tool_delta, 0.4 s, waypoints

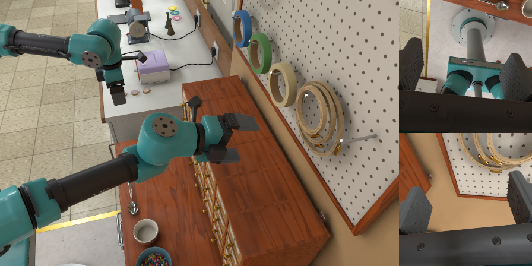R 98 505 446, 92 30 24, 29 -96 7, 94. L -262 619 756, 0 100 0, 33 0 -94, 94. Camera 1072, 0 73 68, 100 -1 0

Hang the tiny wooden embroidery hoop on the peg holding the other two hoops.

done
